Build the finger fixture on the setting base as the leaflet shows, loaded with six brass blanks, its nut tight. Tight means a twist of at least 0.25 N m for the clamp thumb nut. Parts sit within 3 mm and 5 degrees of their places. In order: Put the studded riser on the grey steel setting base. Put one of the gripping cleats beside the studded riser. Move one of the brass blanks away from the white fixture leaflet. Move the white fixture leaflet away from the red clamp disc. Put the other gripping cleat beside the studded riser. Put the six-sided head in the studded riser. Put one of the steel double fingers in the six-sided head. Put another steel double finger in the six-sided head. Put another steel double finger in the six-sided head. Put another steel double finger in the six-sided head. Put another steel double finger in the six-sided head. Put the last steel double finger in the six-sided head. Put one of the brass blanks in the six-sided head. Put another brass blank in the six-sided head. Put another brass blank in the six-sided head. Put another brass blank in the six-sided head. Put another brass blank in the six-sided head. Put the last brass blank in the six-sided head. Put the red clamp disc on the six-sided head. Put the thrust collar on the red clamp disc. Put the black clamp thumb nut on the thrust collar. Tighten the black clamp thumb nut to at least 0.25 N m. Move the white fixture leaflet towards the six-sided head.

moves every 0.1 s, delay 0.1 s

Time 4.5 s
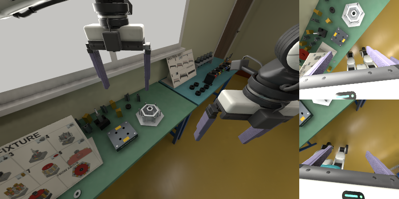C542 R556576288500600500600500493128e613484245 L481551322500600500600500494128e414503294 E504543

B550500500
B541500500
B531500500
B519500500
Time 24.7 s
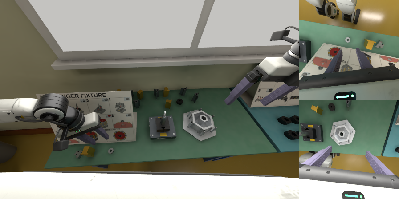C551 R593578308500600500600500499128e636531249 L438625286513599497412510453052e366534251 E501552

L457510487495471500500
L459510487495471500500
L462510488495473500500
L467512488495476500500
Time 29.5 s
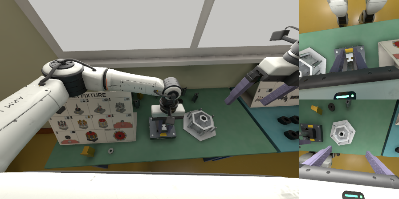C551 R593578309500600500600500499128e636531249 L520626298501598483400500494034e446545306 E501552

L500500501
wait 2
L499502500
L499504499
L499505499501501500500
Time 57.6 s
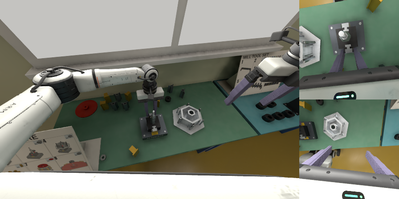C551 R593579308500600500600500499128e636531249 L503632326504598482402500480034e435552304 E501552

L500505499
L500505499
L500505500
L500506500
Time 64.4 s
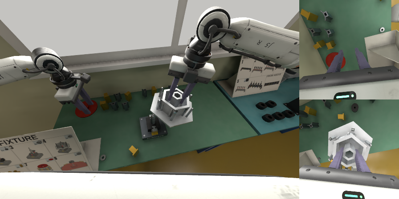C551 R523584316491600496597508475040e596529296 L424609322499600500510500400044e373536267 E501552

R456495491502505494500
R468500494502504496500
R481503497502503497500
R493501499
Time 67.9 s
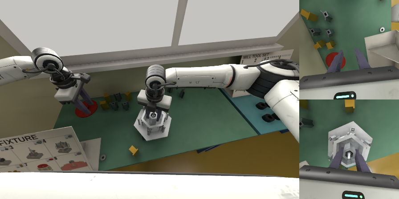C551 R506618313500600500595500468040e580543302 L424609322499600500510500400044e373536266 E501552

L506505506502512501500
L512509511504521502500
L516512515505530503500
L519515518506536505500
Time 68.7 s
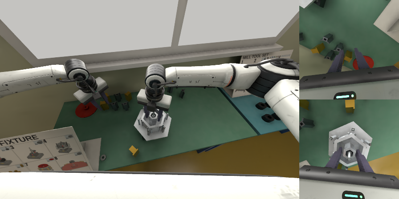C551 R506615313500600500595500468052e580542302 L438620336493598517427507433040e383540280 E501552

R502475501 L517514517504532508500
R506480506 L512511512503523506500
R512490510501500500500 L507509507502514504500
R523496512501499501500 L504505504501507502500
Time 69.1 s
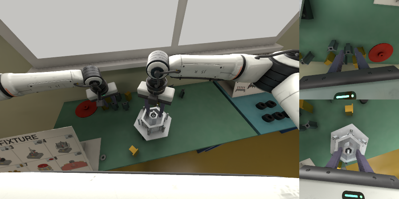C551 R509607315500600501595500468052e583537302 L443625341491597524407500464040e388541286 E501552

R536499511501497501500
R550500504501495500500
R559502496500494499500
R563502490499493499500
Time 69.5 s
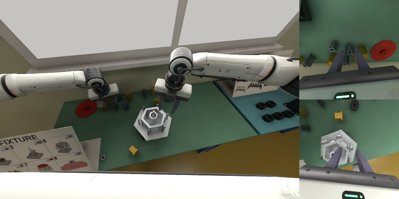C551 R529607317499600502597501475052e601537293 L444626341491597524406500466040e388542286 E501552

R564502487499493499500
R563502487499493499500
R563503486499492499500
R564503486499492499500
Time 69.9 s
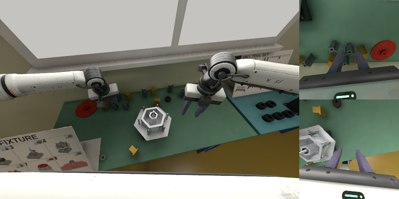C551 R557608311499600501599501486052e623537274 L444626341491597524406500465040e388542286 E501552

R563503486499493499500
R558503487499494499500
R550502489499494499500
R536501492499496499500
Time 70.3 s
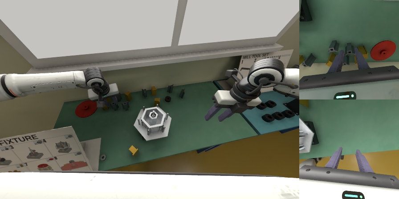C551 R582609306499600500600501496052e635537251 L444626341491597524406500465040e388542286 E501552

R522501495500497499500
R510501498
hold
R500500500
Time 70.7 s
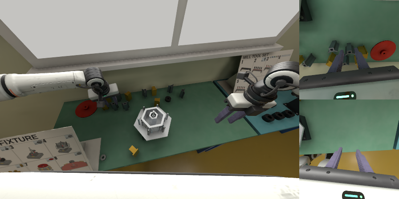C551 R588610304499600500600501499052e636536246 L444626341491597524406500465040e388542286 E501552

hold
L500501501
L499507502
L498514504
L498521506
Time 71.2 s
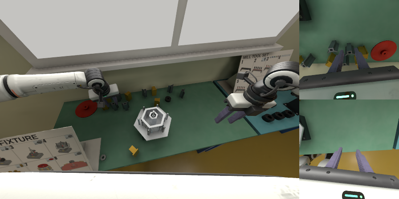C551 R588609304500600500600500499052e636536246 L443629342491597524406500465040e389543286 E501552

L498525507
L498523506
L498517504501500500460
L499509502
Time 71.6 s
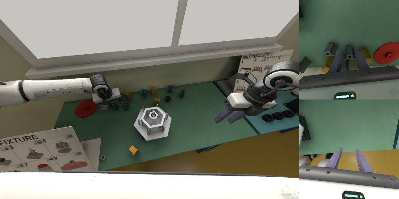C551 R588609304500600500600500499052e636536246 L442638345491597524406500465040e391548287 E501552

hold
hold
hold
hold
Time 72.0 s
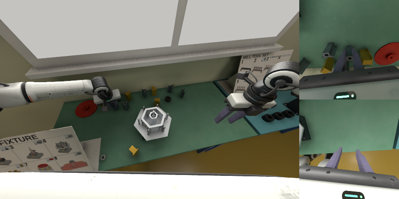C551 R588609304500600500600500499052e636536246 L442639345491596525406500465021e391548287 E501552

L500499500
L501493498500501500500
L503485495500502500500
L511475488500504500500e497486500
L520469480500507500500
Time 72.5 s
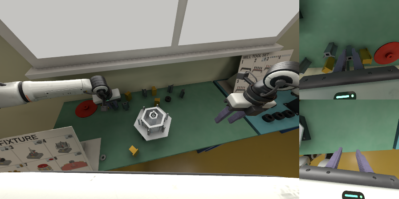C551 R588609304500600500600500499052e636536246 L443635343492597525405500467021e390545287 E501552

L526467473500509500500
L531467470500511500500
L534466469500512500500
L537466468500513500500
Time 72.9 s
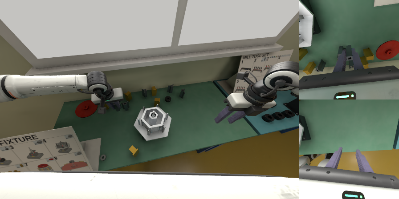C551 R588610304500600500600500499052e636536246 L456621331495596526402500482021e390539288 E501552

L539466467500514500500
L540466467501514500500e520483516
L540468466501513500500e524481517
L540472466501513500500
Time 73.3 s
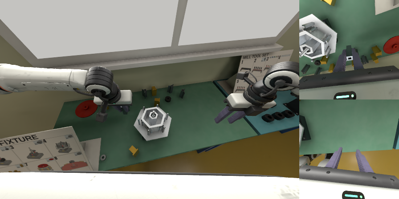C551 R588610304500600500600500499052e636536246 L472606317501596528400500502021e399533294 E501552

L540480466500513500500
L539488467499513500500
L537496469498512500500
L534501471498511500500
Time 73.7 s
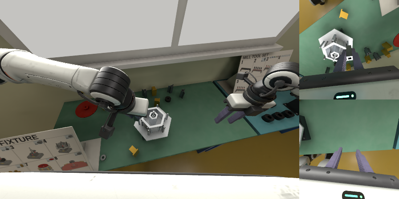C551 R588610304500600500600500499052e636536247 L489599302506596527402499522021e415530302 E501552

L525504478499508499500
L515504487500505499500
L507502494
hold
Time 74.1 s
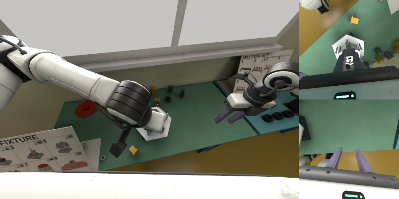C551 R588610304500600500600500499052e636536247 L499601294508596525405500532021e424531305 E501552

hold
hold
L500503500e500498500
L500506500
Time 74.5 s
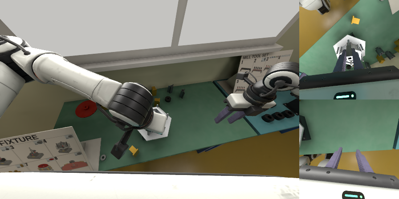C551 R588610304500600500600500499052e636536246 L499601294509596525405500532021e424531304 E501552

L500507500
L500507500
L500507499
L500509500501500500500
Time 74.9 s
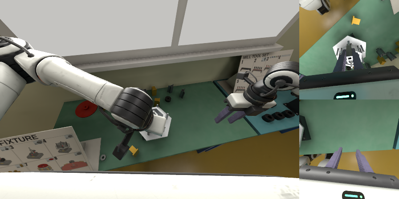C551 R588609304500600500600500499052e636536246 L499604294509596525405500532021e424532305 E501552

L500514500
L500518500
L500520500
L500519500
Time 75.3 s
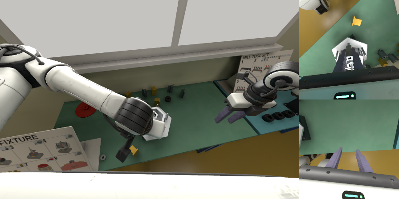C551 R588610304500600500600500499052e636536246 L499612294509596526405500532021e425537305 E501552

L500516500
L500512500
L500507500
L500504500
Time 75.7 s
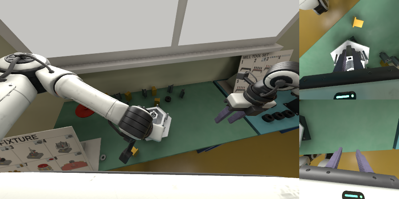C551 R588610304500600500600500499052e636536246 L499618294508596526405500532021e425541305 E501552

L500502500
hold
hold
L500499500
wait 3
L500500500500500500510
L500500500500500500509
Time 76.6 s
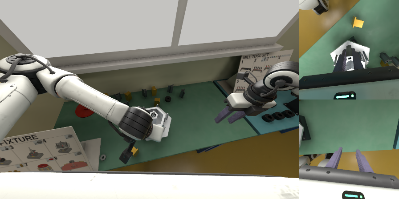C551 R588610304500600500600500499052e636536246 L499618294509596526405500532021e425541305 E501552

hold
hold
hold
hold
L500498499
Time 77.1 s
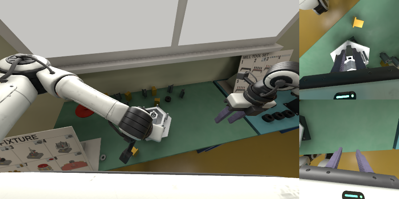C551 R588610304500600500600500499052e636536246 L499618294509596526405500532030e425541305 E501552

L499492497
L498485496
L498479495
L497478497499499500510
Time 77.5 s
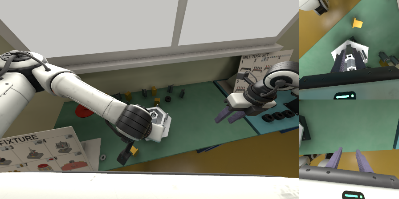C551 R588610304500600500600500499052e636536246 L499612292509596526405500532030e424538305 E501552

L492484506499496500500
L486492517499493499500
L480497529499489499500
L475501538499486499500
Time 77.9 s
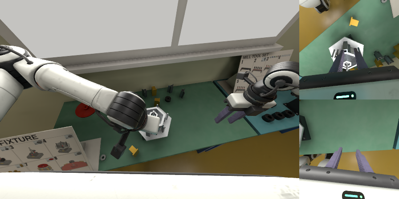C551 R588610304500600500600500499052e636536246 L493607299507597525402502522040e416535302 E501552

L471506542499484500500e471498489
L470511544499483500500
L469515544500483501500
L469518543500483501500
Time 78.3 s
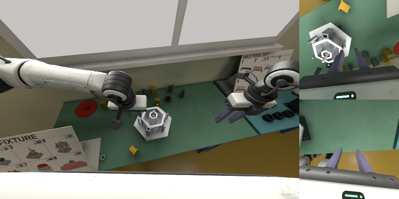C551 R588609304500600500600500499052e636536246 L480611318501597524400502497040e405536298 E501552

L468521543500483501500
L469523541501484501500
L472522537501486501500
L478520529501489501500
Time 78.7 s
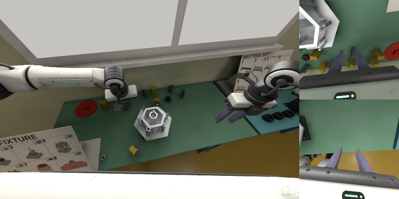C551 R588609304500600500600500499052e636536246 L466621336494597523404500473040e401541295 E501552

L486516520501494501500
L493511511501497501500
L498505504
hold
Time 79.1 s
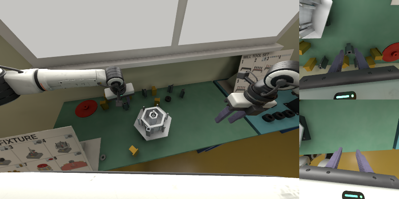C551 R588609304500600500600500499052e636536246 L462626342491597523406499466040e402543295 E501552

hold
hold
L500506502501500500500
L500513504e503503501
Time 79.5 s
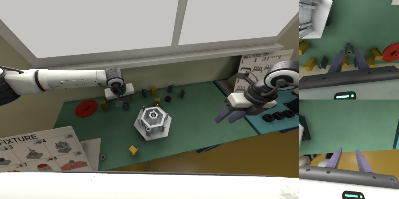C551 R588609304500600500600500499052e636536246 L462627342491597524406500466040e402544295 E501552

L499521506501500500500
L498525507
L498522505
L498515504500501500460
